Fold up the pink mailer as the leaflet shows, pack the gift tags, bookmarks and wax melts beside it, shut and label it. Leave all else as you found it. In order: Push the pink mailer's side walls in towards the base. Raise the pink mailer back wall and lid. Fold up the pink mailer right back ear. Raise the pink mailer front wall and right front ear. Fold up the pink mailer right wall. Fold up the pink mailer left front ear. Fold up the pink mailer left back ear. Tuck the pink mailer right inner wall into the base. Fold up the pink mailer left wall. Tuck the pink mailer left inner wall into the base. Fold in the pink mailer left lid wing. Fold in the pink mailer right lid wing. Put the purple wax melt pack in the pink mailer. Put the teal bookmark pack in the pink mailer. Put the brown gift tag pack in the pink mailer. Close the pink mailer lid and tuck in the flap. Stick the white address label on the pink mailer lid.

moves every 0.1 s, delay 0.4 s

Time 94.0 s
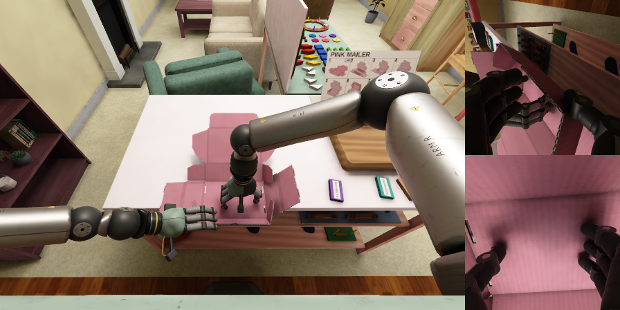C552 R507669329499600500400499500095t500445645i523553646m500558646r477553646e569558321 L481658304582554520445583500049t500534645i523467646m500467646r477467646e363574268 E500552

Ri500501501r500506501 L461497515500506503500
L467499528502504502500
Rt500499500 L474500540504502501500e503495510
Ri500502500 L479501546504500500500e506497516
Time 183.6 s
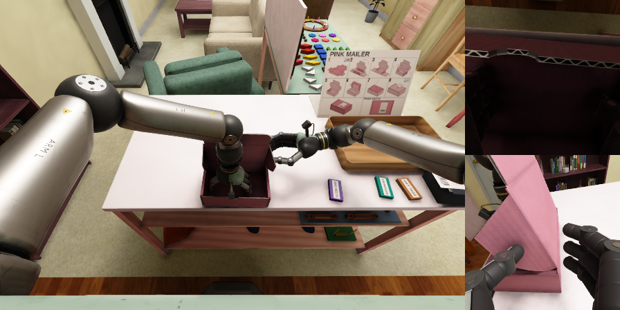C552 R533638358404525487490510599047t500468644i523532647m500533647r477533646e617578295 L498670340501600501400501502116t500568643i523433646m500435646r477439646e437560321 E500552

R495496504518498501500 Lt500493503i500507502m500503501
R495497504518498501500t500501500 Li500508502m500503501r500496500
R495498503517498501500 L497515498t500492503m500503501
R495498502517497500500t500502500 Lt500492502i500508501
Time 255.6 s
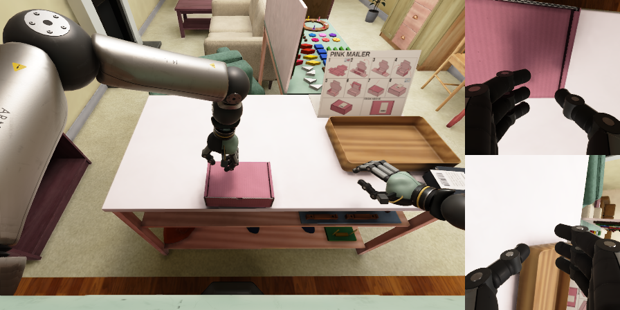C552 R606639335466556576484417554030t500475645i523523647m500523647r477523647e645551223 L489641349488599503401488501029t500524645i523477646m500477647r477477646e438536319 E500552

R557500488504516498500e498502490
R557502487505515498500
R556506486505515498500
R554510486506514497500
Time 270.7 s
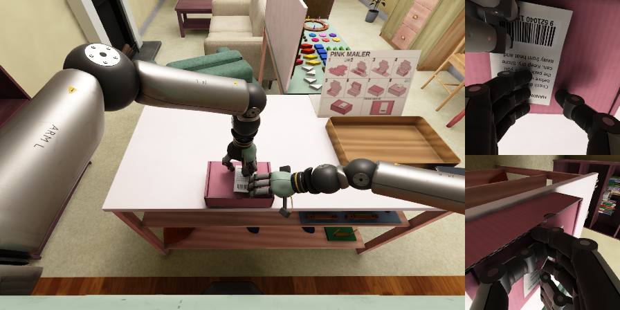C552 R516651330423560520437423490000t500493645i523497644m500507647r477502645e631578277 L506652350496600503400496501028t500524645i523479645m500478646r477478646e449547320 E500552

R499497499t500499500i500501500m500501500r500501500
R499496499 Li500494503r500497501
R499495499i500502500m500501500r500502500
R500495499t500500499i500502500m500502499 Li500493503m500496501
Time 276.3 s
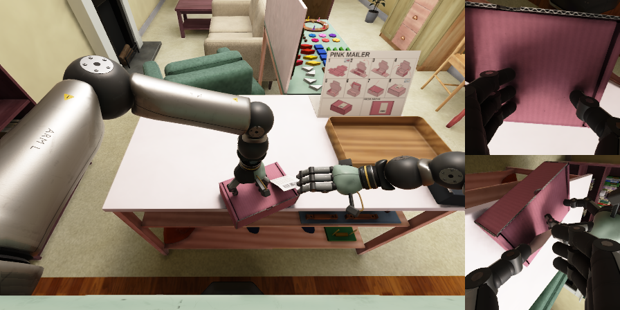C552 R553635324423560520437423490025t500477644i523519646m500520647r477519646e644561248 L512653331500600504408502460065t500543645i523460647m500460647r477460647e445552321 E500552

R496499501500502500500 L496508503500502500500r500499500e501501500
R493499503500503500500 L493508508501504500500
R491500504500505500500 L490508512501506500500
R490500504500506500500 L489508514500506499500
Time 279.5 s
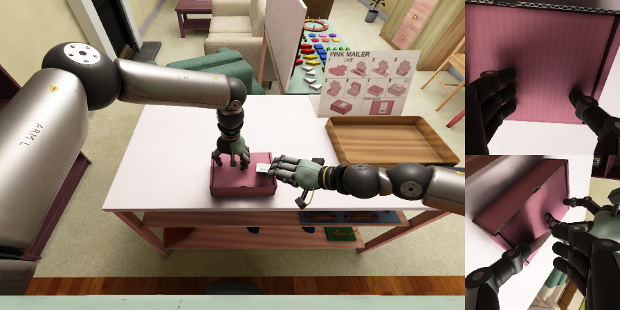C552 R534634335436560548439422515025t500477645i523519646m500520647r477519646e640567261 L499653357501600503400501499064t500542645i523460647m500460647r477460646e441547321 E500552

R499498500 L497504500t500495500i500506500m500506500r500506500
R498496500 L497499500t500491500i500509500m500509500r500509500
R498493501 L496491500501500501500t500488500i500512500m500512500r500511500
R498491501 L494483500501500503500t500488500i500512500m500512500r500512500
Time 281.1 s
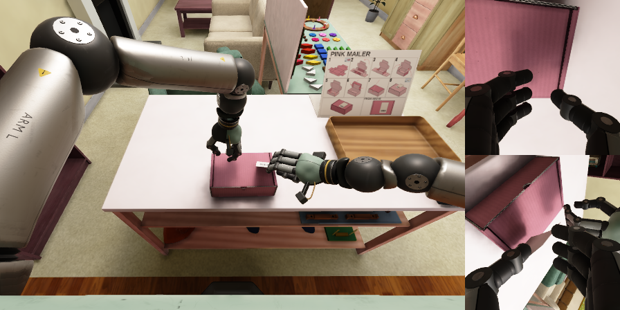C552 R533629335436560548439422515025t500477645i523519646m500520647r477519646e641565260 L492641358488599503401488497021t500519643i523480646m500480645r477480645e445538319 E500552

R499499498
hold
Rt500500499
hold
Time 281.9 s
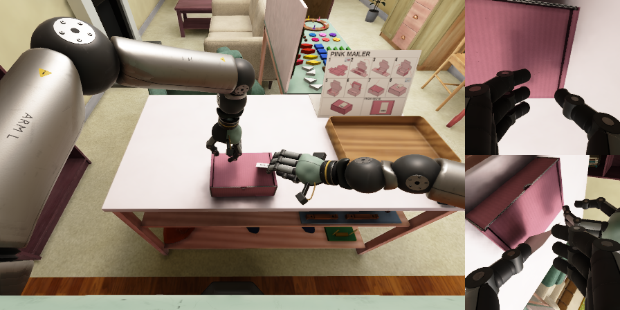C552 R533629335436560548439422515025t500477645i523519646m500520647r477519646e641565260 L492641358488599503401488497029t500524645i523477647m500477647r477478646e445538319 E500552

R488501500509496501500
R487502500509495501500
R486502500509495501500
R487502500509495501500
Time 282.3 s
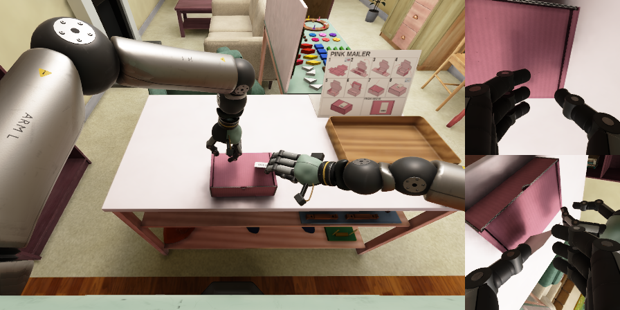C552 R532629335435558549438422510025t500477645i523519646m500520647r477519646e641566260 L492641358488599503401488497029t500524645i523477647m500477647r477478646e445538319 E500552

R488503499508495501500
R490505500507496501500t500500501
R491507500506497500500 L499499499
R492509500505497500500
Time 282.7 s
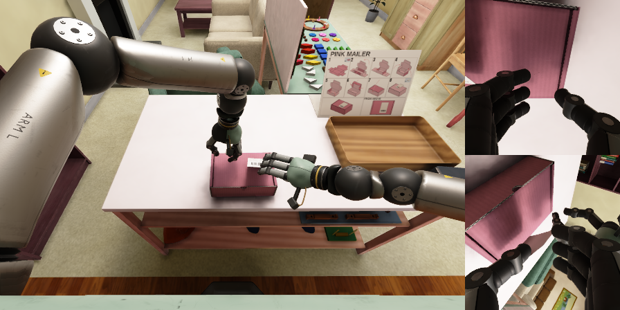C552 R526630336430550552439421495025t500477645i523519646m500520647r477519646e639569262 L492641358488599503401488497029t500524645i523477647m500477647r477478646e445538319 E500552

R493510500504497501500
R494508500503498501500
R496505500502498500500
R498502499501499500500
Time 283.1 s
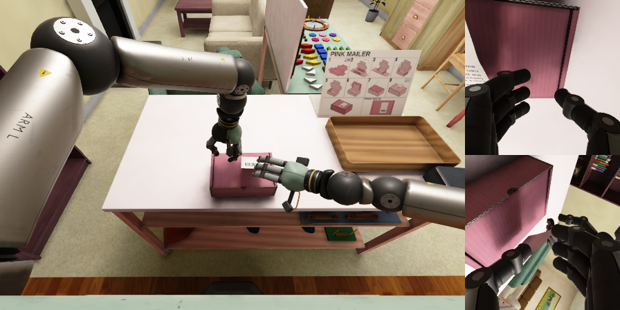C552 R522633336427544552441421484025t500477645i523519646m500520647r477519646e638573264 L492641358488599503401488497029t500524645i523477647m500477647r477478646e445538319 E500552

R499500499
hold
Rt500500499
hold
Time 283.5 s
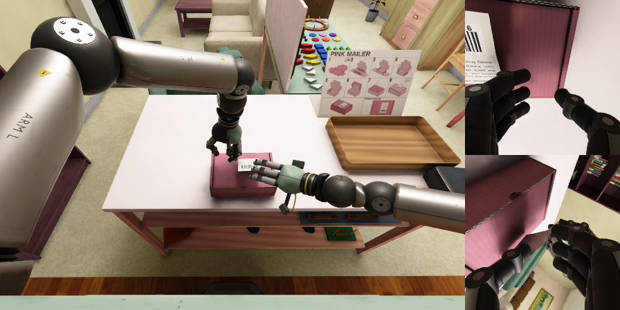C552 R520636337425542551442421478025t500477645i523519646m500520647r477519646e636576266 L492641358488599503401488497029t500524645i523477647m500477647r477478646e445538319 E500552

hold
hold
hold
hold
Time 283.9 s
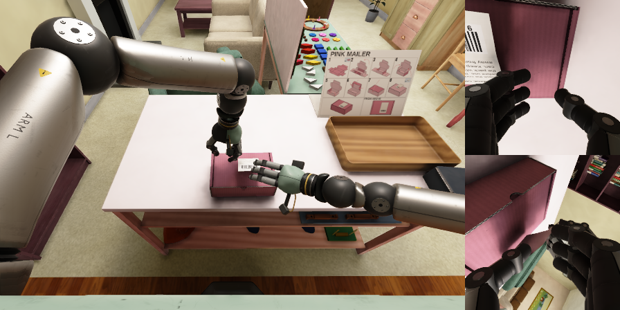C552 R520636337425541551442421479025t500477645i523519646m500520647r477519646e636577266 L492641358488599503401488497029t500524645i523477647m500477647r477478646e445538319 E500552

R499502499
R499505499500499500500
R499507499
R499509499500499500500
R499511499500499500500
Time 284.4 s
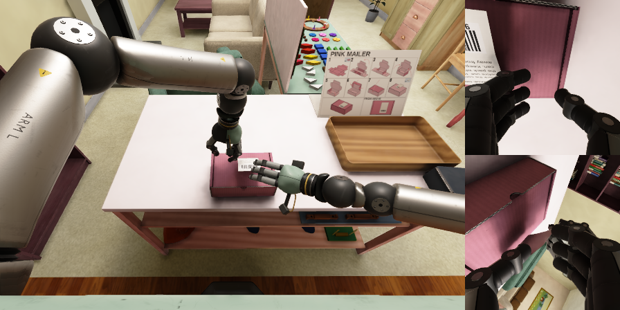C552 R520636337425541551442421479025t500477645i523519646m500520647r477519646e636577266 L492641358488599503401488497029t500524645i523477647m500477647r477478646e445538319 E500552

R500511499500499500500
R499510499499499499500
R499509499497499499500t500500501
R499507499495500499500
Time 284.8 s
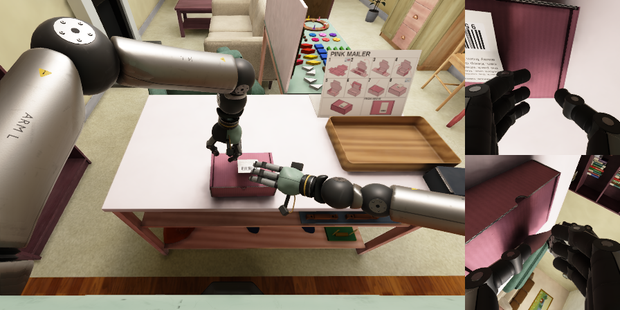C552 R520639337424541550442421478025t500477645i523519646m500520647r477519646e636578266 L492641358488599503401488497029t500524645i523477647m500477647r477478646e445538319 E500552

R499506500494500498500
R499505500495500498500
R499503500496500499500
hold
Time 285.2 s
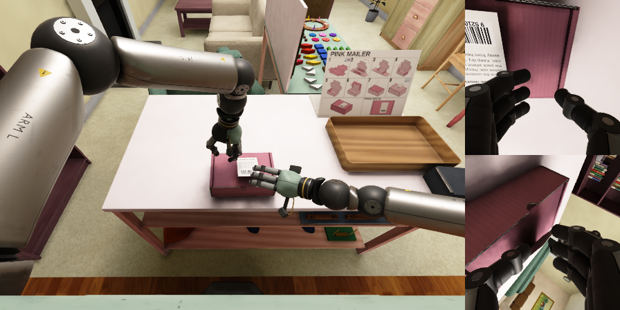C552 R520644337424543548442421479025t500477645i523519646m500520647r477519646e635580267 L492641358488599503401488497029t500524645i523477647m500477647r477478646e445538319 E500552

hold
hold
hold
Rt500501499
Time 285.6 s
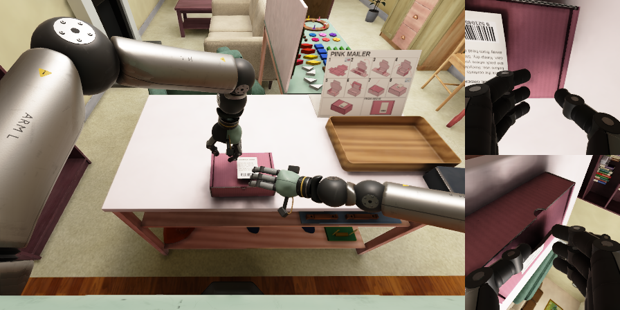C552 R520647337425548545441421485025t500477645i523519646m500520647r477519646e634579269 L492641358488599503401488497029t500524645i523477647m500477647r477478646e445538319 E500552

L501500499
L506500498500500498500
R499500500499500500500 L513501498500500497500
R500500502 L520503498500500495500e510503500
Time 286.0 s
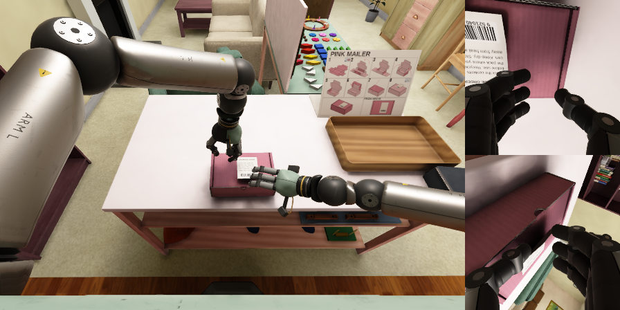C552 R520647337425548545441421485025t500477645i523519646m500520647r477519646e634579269 L492641358488599503401488497029t500524645i523477647m500477647r477478646e445538319 E500552

R500499503498501499500t500499500 L525504498500500494500
R500499502 L528504498501500493500
R499500501 L526505497501500494500
R499500500499500500500 L522508496500500495500
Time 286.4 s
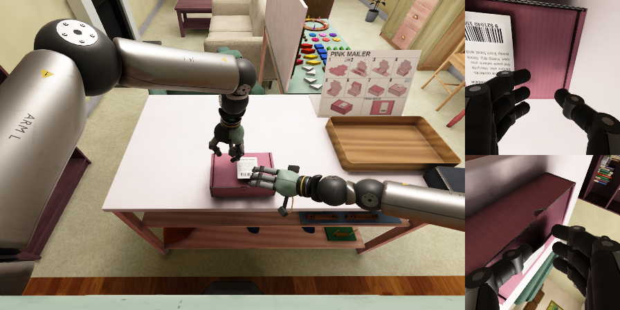C552 R520647337425549544441421486024t500478645i523519646m500520647r477519646e634579269 L496641358490599503401490497029t500524645i523477647m500477647r477478646e446539319 E500552

L516511495
R499499500 L510512495
L504513495
L501511497
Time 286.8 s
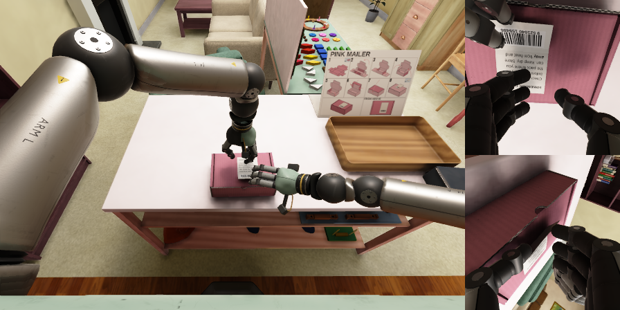C552 R521648338425550544440421488024t500478645i523519646m500520647r477519646e633579270 L507644358499600503400499497029t500524645i523477647m500477647r477477646e450542319 E500552

Rt500499501 L499510498
R499500499 L498510499
L498509499
L499508498
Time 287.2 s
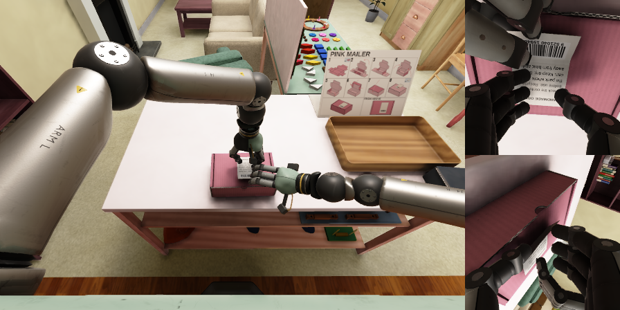C552 R520648339425550543440421489025t500477645i523519646m500520647r477519646e633579270 L513649356501600503400501497029t500524645i523477647m500477647r477477646e453546319 E500552

R499500500 L499509499
L498510499500501499500
hold
Lt500501501
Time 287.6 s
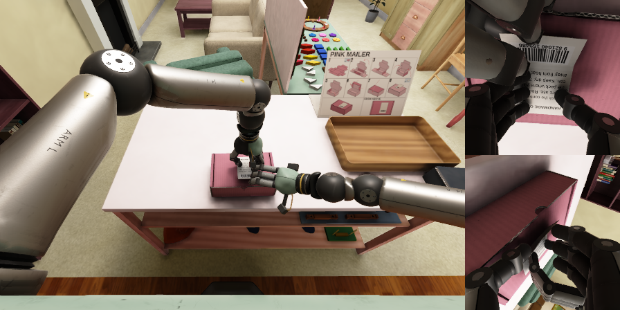C552 R521648339425550544440421489025t500477645i523519646m500520647r477519646e633579271 L513653356501600503400501497029t500524645i523477647m500477647r477477646e454549320 E500552

hold
hold
hold
R499499502t500500499
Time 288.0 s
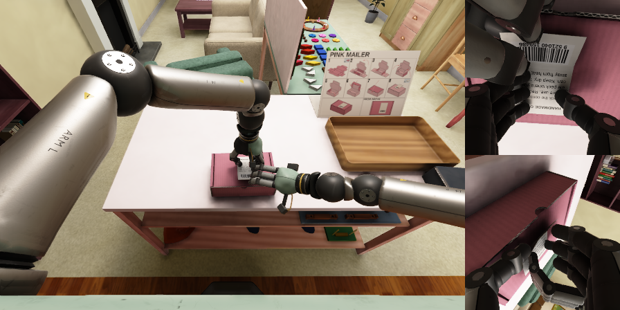C552 R521648339425550544440421488025t500477645i523519646m500520647r477519646e633580272 L513653357501600503400501498029t500524644i523477646m500477646r477478646e454549321 E500552

Lt500501502
hold
Li500499501
Lt500502502m500499501
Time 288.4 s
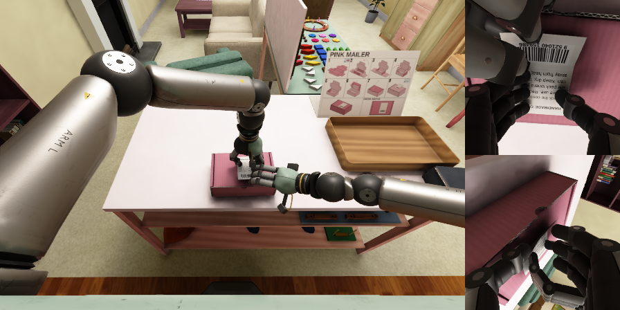C552 R521648339425550544440421489025t500477645i523519646m500520647r477519646e633580272 L513653357501600503400501498029t500524644i523477646m500477646r477478646e454549321 E500552

hold
R500500500
R500500499499500499500t500500501 L499510499
R502500498497500499500
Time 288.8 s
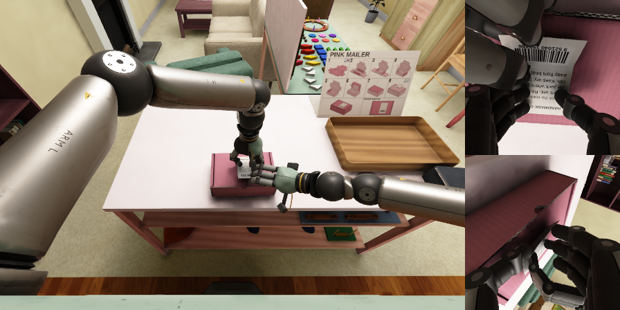C552 R521648340425550544440421488025t500477644i523519646m500520647r477519646e633580272 L513653357501600503400501498029t500524645i523477646m500477646r477478646e454549320 E500552

R503499497496500499500 Lt500503502
R504500496496500499500 Lm500499500
R503499495496500499500t500501500
R502499496496500499500e501494502
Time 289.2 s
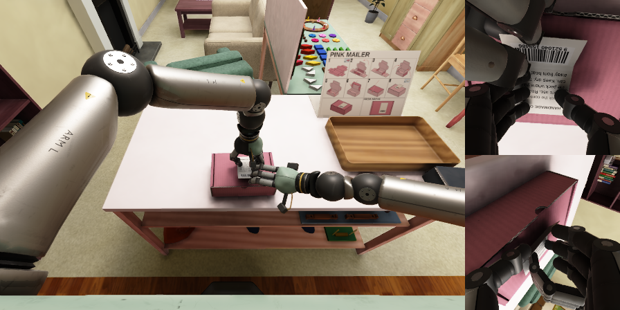C552 R521648340426551543440421489025t500477645i523519646m500520647r477519646e633579272 L513653357501600503400501498029t500524645i523477647m500477647r477478646e454549320 E500552

R502500497496500499500e501494502
R501500497497500499500
R501499497498500499500
R500500498498500500500
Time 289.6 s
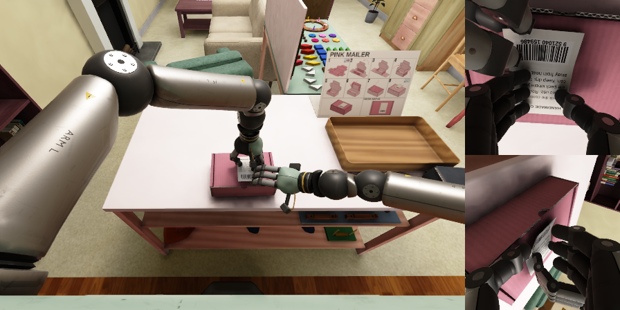C552 R522648338426555540439421494025t500477645i523519646m500520647r477519646e634578271 L513653357501600503400501498029t500524645i523477647m500477647r477478646e454549320 E500552

Lt500503501
hold
hold
R504496498
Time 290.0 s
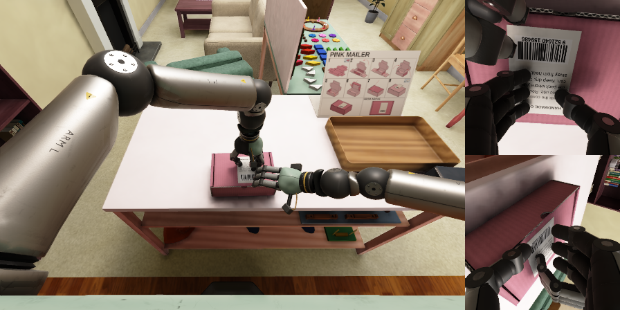C552 R523648336427557538438422497024t500477645i523519646m500520647r477519646e634576272 L513653357500600503400501498030t500524645i523477647m500477647r477478646e455549320 E500552

R509493495 L498510498500500499500i500498501
R517488493 Lt500503502
R526484491 L498509498
R535481491 L498505498500500501500
R540479493 L499500499500500502500
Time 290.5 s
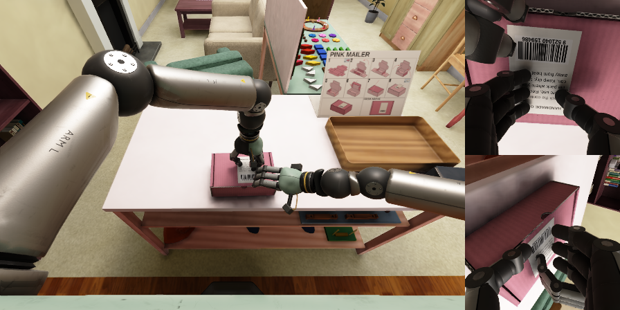C552 R523648336427557537438422498024t500478645i523519646m500520647r477519646e635575271 L513653357501600503400501498030t500525645i523478646m500477646r477478646e454549320 E500552

R544477494 L500494502500500502500
R541478493 L501489505500500502500i500497501
R533481493 L501494507t500499499i500499500
R523486495 L500504507501500499500i500501499
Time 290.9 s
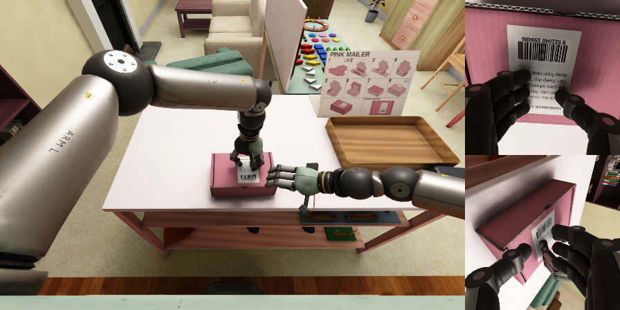C552 R535641332427557537438422498024t500478645i523519646m500520647r477519646e640569260 L513653356500600503400500497030t500524645i523478646m500477646r477478646e455549320 E500552

R511494498 L499509504t500498498
L498507501m500501500
L500500499500500501500
L499495498500500502500
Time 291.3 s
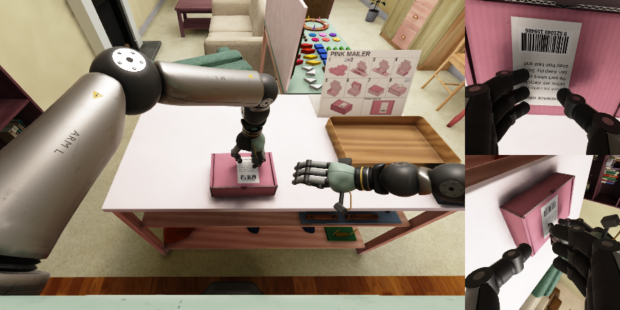C552 R553632329427557537438422498024t500478645i523519646m500520647r477519646e644559244 L513650358497600503400497497032t500527646i523475647m500477647r477478646e459548319 E500552

L500491491
R499499498 L500490481500500501500e496489500
L499494472500500500500
L499499467500500498500
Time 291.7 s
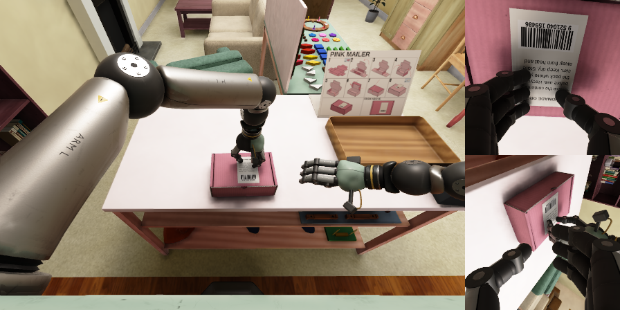C552 R556631329427557537438422498024t500478645i523519646m500520647r477519646e645558242 L514652360498600503400498498030t500525645i523477646m500477646r477478646e459550319 E500552

L499505474
L499510485
L499511493
L499509497
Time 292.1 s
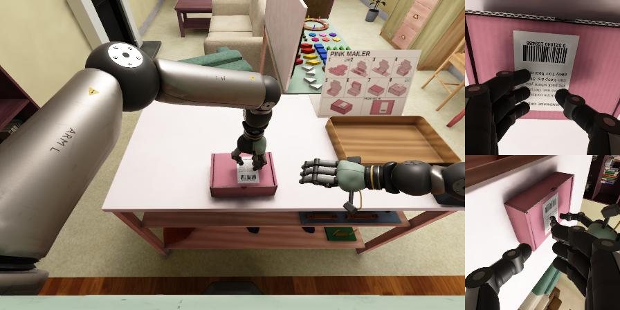C552 R556631329427557537438422498024t500478645i523519646m500520647r477519646e645558241 L514649354496600503400496498030t500525644i523477646m500477647r477478646e457546319 E500552

Lm500499500
Li500499501
Li500498501m500498501r500498501
hold
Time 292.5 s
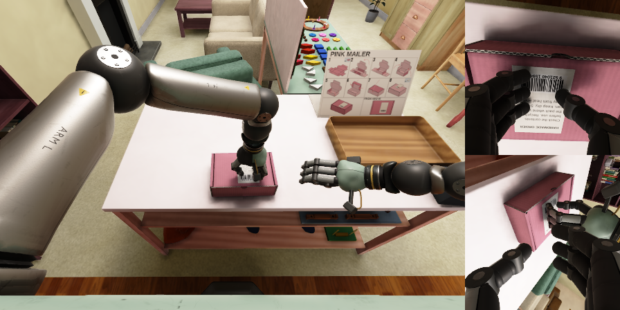C552 R556630329427557537438422498024t500478645i523519646m500520647r477519646e645558241 L514653345498600503400498498029t500525644i523477646m500478646r477478646e453548320 E500552

Lm500497501
Lr500498501
Li500498501
Li500498502
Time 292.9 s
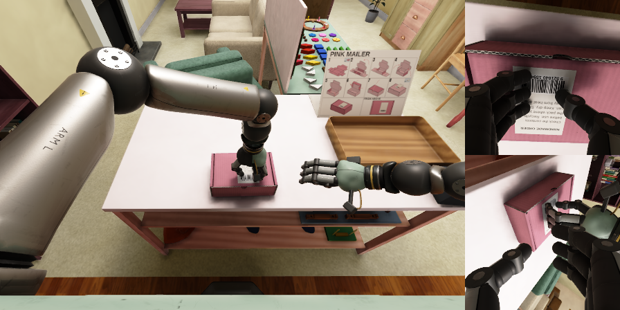C552 R556631329427557537438422498024t500478645i523519646m500520647r477519646e645558242 L514653345498600503400498497029t500525644i523478646m500478646r477478646e453548320 E500552

Lr500497501
R499499499 Li500497502m500497501
Lm500497502
hold
R499499499
Lm500497501
Rt500497499i500504500m500504500r500504500 L499502499t500504500i500492501m500492501r500493501
Rt500494499i500507500m500507500r500507500 L499496499t500507501i500487502m500487501r500489501
Rt500491500i500510500m500510500r500510500 L497489498t500510500i500482500m500482500r500484500
Rt500489500i500512500m500512500r500512500 L493480498t500512500i500486499
Rt500487500i500512500m500512500r500512500 L482476497t500513500i500491499m500491499r500491499
Rt500487500i500512500m500512500r500512500 L467477496t500512500i500494499m500494499r500494499e469481500
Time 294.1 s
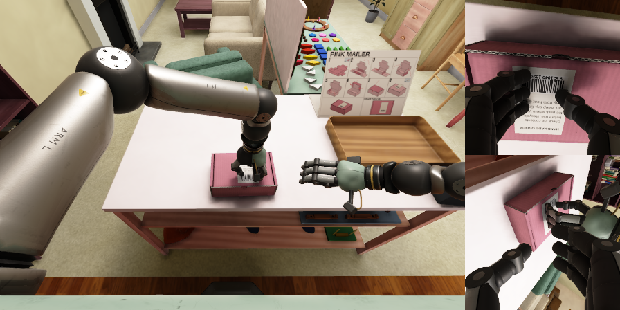C552 R556630329427557537438422498025t500477645i523520646m500520647r477520646e645558242 L514653345498600503400498497030t500525644i523477647m500477647r477476647e453548320 E500552

L457479496m500497500e460480498
L452479497
L453480496r500499500
L453480495
